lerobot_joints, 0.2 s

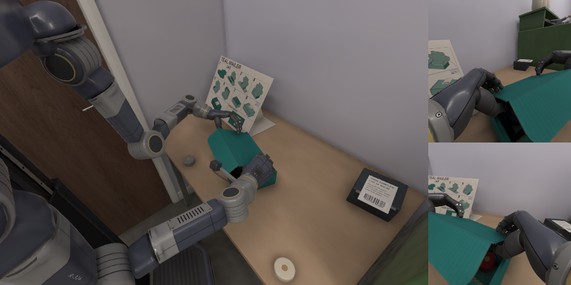R joints -32 8 16 76 63 -33 -35, 505 75 115, 14 69 -71, 87 25 42, 32, tips 15 23 125, 21 69 125, 4 70 125, -13 72 122, -28 72 109. L joints -14 20 72 75 52 -90 -62, 489 258 115, 26 -66 -71, -90 10 -42, 32, tips 15 -23 124, 21 -69 125, 4 -70 125, -12 -72 122, -27 -72 109. Torso joints 675. Base. Camera 330 -366 649, 9 74 -66, 97 -22 -12
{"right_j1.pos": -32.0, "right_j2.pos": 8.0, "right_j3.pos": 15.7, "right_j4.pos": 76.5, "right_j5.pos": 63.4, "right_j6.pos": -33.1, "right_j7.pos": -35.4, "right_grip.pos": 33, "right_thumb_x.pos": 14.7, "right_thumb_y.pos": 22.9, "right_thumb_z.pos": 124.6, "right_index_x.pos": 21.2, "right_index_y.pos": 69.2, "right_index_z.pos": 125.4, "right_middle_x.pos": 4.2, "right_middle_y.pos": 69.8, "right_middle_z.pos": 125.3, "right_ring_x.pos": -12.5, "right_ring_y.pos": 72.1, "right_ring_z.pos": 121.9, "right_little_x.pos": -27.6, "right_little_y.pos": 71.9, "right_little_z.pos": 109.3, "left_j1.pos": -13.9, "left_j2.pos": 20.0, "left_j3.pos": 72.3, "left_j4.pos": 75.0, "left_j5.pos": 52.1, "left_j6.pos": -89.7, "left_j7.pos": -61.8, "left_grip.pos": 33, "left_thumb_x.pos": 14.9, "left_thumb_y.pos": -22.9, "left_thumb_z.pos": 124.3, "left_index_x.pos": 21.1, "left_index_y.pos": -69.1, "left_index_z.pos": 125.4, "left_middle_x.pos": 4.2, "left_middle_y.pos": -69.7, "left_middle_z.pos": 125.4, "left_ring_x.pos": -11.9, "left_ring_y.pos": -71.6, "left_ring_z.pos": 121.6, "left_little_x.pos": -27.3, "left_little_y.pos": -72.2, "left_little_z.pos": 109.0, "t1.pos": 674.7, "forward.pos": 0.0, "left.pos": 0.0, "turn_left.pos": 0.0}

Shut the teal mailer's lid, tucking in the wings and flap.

{"right_j1.pos": -31.9, "right_j2.pos": 8.3, "right_j3.pos": 15.8, "right_j4.pos": 75.9, "right_j5.pos": 62.8, "right_j6.pos": -33.4, "right_j7.pos": -34.8, "right_grip.pos": 16, "right_thumb_x.pos": 15.7, "right_thumb_y.pos": 29.7, "right_thumb_z.pos": 123.1, "right_index_x.pos": 21.2, "right_index_y.pos": 68.8, "right_index_z.pos": 125.4, "right_middle_x.pos": 4.0, "right_middle_y.pos": 67.6, "right_middle_z.pos": 124.7, "right_ring_x.pos": -13.4, "right_ring_y.pos": 66.1, "right_ring_z.pos": 120.8, "right_little_x.pos": -27.7, "right_little_y.pos": 72.0, "right_little_z.pos": 109.4, "left_j1.pos": -10.9, "left_j2.pos": 20.8, "left_j3.pos": 71.2, "left_j4.pos": 75.1, "left_j5.pos": 50.0, "left_j6.pos": -90.8, "left_j7.pos": -61.5, "left_grip.pos": 58, "left_thumb_x.pos": 16.9, "left_thumb_y.pos": -8.3, "left_thumb_z.pos": 124.3, "left_index_x.pos": 21.1, "left_index_y.pos": -87.0, "left_index_z.pos": 125.4, "left_middle_x.pos": 4.2, "left_middle_y.pos": -86.9, "left_middle_z.pos": 124.4, "left_ring_x.pos": -13.0, "left_ring_y.pos": -85.3, "left_ring_z.pos": 121.7, "left_little_x.pos": -27.2, "left_little_y.pos": -87.6, "left_little_z.pos": 109.0, "t1.pos": 674.3, "forward.pos": 0.0, "left.pos": 0.0, "turn_left.pos": 0.0}
